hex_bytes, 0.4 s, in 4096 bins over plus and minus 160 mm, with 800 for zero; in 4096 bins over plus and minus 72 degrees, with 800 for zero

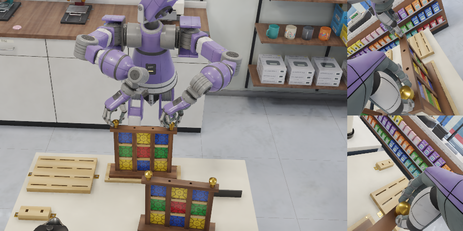R -191 1073 1444, -1 100 0, -91 0 -41, 21, tips 15 29 124, 24 64 125, 6 65 125, -10 43 56. L 41 1073 1444, 0 100 0, 98 0 19, 21, tips 14 -30 124, 24 -65 125, 6 -66 125, -10 -43 55. Base. Camera 1367, 3 58 81, 100 -5 0

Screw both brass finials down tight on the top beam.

80280680B80380D61CBB27FB75482B81086281280486E81D8008008007F18058057F47F8622BB98098A282880C79281480078E81D800800800800800800
